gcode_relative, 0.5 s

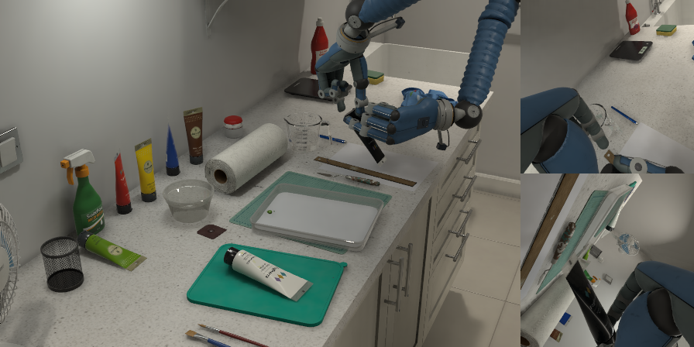R 757 -74 171, 100 1 9, -1 100 0, 16, tips 27 46 197, 28 103 199, 11 72 101, -19 68 90. L 782 -90 195, -18 0 -98, -85 51 15, 38, tips 26 -31 198, 27 -119 200, 11 -70 120, -19 -65 107. Camera 106 1664 938, 43 -78 -45, -88 -47 -2

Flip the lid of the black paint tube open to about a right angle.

T1 G91 G1 X0.0 Y0.0 Z0.0 A0.0 B0.0 C0.0 S0.4
T2 G91 G1 X7.6 Y-1.0 Z3.1 A0.0 B0.0 C0.0 S26.9
